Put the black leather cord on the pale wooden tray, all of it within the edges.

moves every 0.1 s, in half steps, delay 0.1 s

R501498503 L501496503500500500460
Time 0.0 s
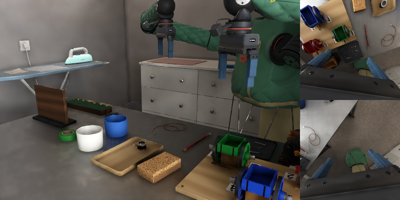C517 R517534545500600500468500595110e501497669 L558539421500600500468500595110e682503405

L485500512500500500460
L460506524500500500460
L434512538500500500460
L416514547500500500460
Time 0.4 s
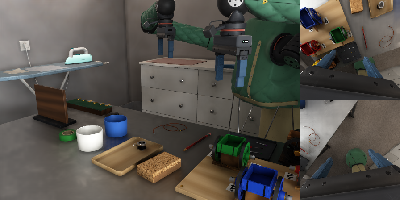C517 R517534545500600500468500595110e501497669 L553541424500600500468500595074e678501405

L408518552500500500473e393448516
R503496503 L403518553e387450520
L405518554499500502500e386458524
L405518554e387466526
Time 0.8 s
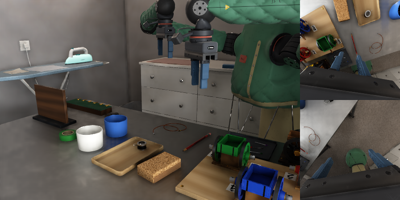C517 R517534545500600500468500595110e501496669 L531546436501600500468500595040e654489409

L403518553e383472531
L403518553e383482533
L403518553e383486538
L405518554e384492540
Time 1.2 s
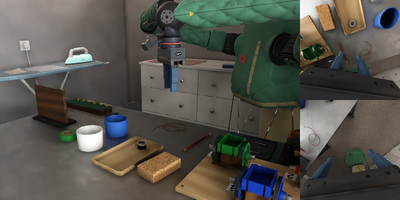C517 R517534545500600500468500595110e501496669 L510550446501600500468500595040e633483415

L405518554e385496545
L403518553e384504548
L403522553e384510553
L406530552e385516555
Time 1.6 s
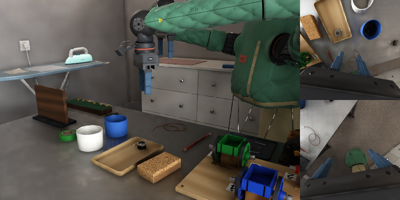C517 R517534545500600500468500595110e501496669 L492554455501600500468500595040e617482422

L416540547
L426552542
L447558530
L471554517e447534524
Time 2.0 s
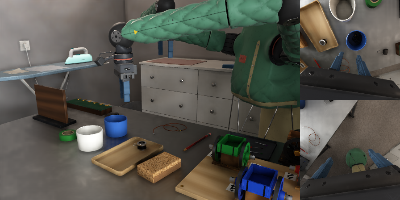C517 R517534545500600500468500595110e501496669 L475564464501600500468500595040e598485431

L489536507
L499514502
hold
hold
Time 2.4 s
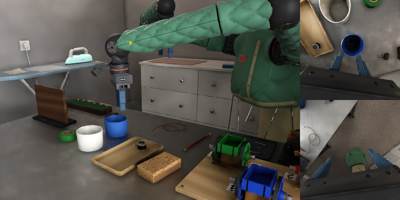C517 R517534545500600500468500595110e501496669 L472571466500600500468500595040e593489433

L501496503
hold
L501496503
L503492503
hold
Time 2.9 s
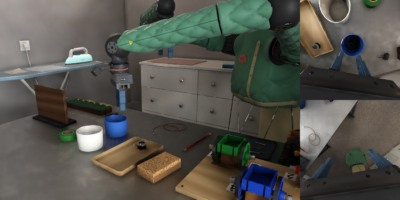C517 R517534545500600500468500595110e501496669 L472571466500600500468500595040e593489433

hold
hold
L485506501
L470516500
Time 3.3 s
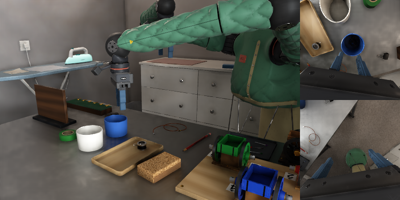C517 R517534545500600500468500595110e501496669 L472571466500600500468500595040e593489433

L472532501
L481544500
L493552502e469534515
L499554502
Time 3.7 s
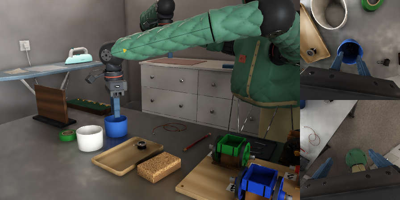C517 R517534545500600500468500595110e501496669 L467580465500600500468500595040e587494436

L503554503
L501552503
L501542503
L501532503e477528511
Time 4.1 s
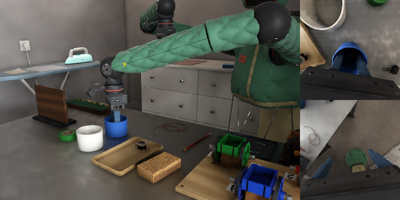C517 R517534545500600500468500595110e501496669 L467590465500600500468500595040e586498436

L501516503e481516512
Le481512512
hold
L502498501498500499460
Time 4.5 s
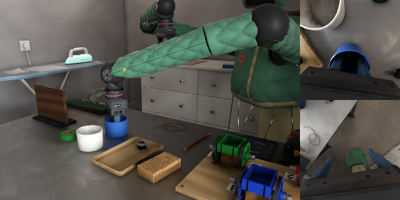C517 R517534545500600500468500595110e501496669 L467594465500600500468500595040e585500436

hold
hold
hold
hold
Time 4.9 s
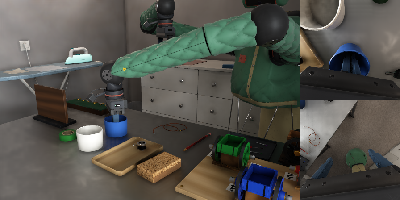C517 R517534545500600500468500595110e501496669 L467594465500600500468500595003e585499436

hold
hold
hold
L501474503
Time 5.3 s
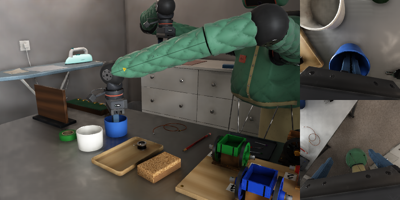C517 R517534545500600500468500595110e501496669 L467594465500600500468500595003e585499436

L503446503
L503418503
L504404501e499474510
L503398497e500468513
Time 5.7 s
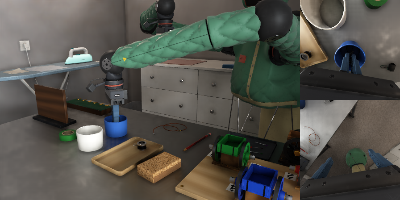C517 R517534545500600500468500595110e501496669 L467583465500600500468500595007e587496436

L503400491e502470511
L506420477e502484505
L509440467500500500500e502494501
L509466475e497502501
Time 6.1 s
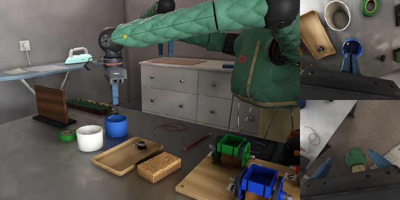C517 R517534545500600500468500595110e501496669 L468565462500600499468500595003e590488436

L505486491
L501496503500500500500
hold
hold
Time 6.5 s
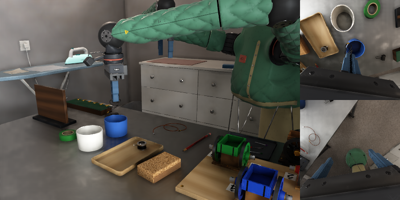C517 R517534545500600500468500595110e501496669 L468562459500600500468500595003e592487435

hold
hold
hold
hold
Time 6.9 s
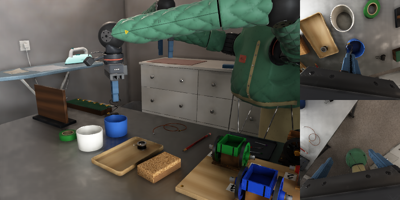C517 R517534545500600500468500595110e501496669 L468562459500600500468500595003e592487435

hold
L501496503
L503496499
L507498479
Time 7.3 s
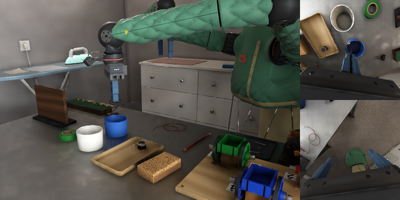C517 R517534545500600500468500595110e501496669 L468562459500600500468500595003e592487435

L515498452
L521500427e510522484
L527502410e515520482
L529504400e515524482
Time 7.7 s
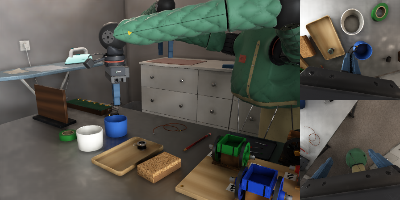C517 R517534545500600500468500595110e501496669 L471563448500600500468500595003e596488431

L530508396e515530480
L527524404e508534484
L525546411
L519574434
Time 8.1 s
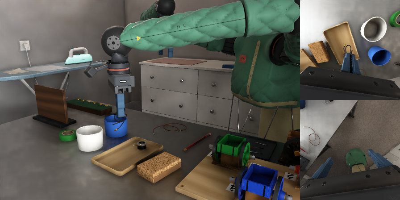C517 R517534545500600500468500595110e501496669 L477567427500600500468500595003e603492426

L512590460e480556495
L505588485e471550503
L503574499e473546505
L502558505e472540507
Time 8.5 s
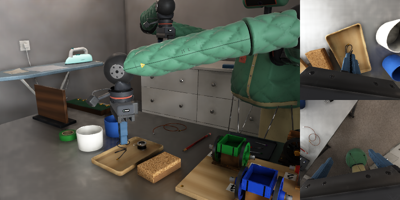C517 R517534545500600500468500595110e501496669 L478587419500600500468500595003e603502423

L503542503e474532508
L501518503
hold
L501498503
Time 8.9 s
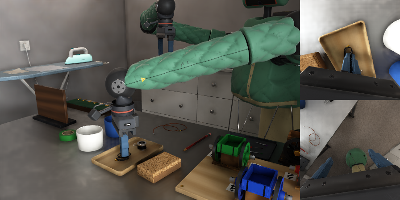C517 R517534545500600500468500595110e501496669 L479593419500600500468500595003e602504422

hold
hold
hold
L501496503500500500531
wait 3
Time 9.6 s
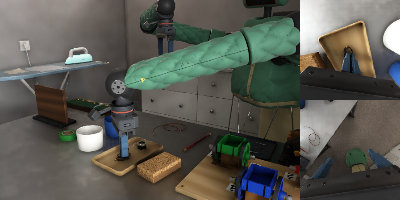C517 R517534545500600500468500595110e501496669 L478593419500600500468500595007e602504423

hold
hold
L501488503
L501470503
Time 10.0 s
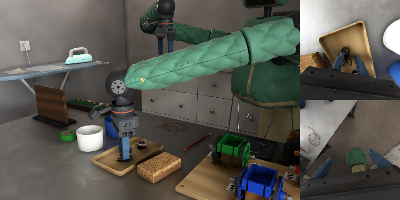C517 R517534545500600500468500595110e501496669 L478593419500600500468500595034e602504423

L501450503
L503430503e485482512
L503416503e485476514
L501406503e487474514
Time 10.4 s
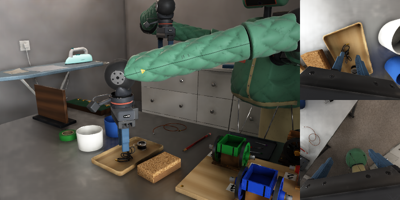C517 R517534545500600500468500595110e501496669 L479585419500600500468500595034e604501423

L502408501e487482512
L501424503e482484515
L499442502
hold
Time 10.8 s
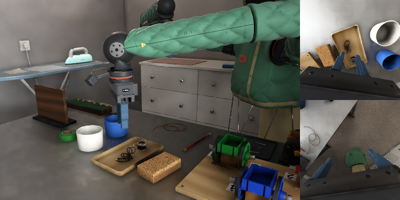C517 R517534545500600500468500595110e501496669 L478566419500600500468500595034e605493424

L501488503
hold
hold
hold
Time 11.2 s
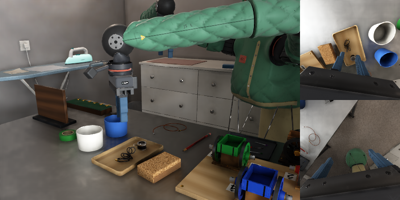C517 R517534545500600500468500595110e501496669 L478564419500600500468500595034e605493424

hold
hold
hold
hold
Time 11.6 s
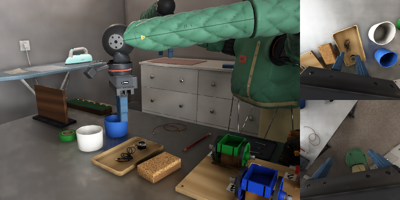C517 R517534545500600500468500595110e501496669 L478564419500600500468500595034e606493424

hold
hold
hold
hold
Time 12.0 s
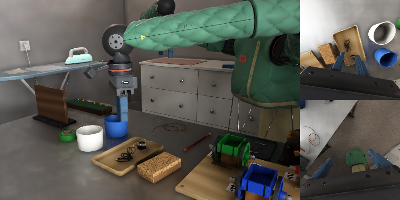C517 R517534545500600500468500595110e501496669 L478564419500600500468500595034e605493424

done
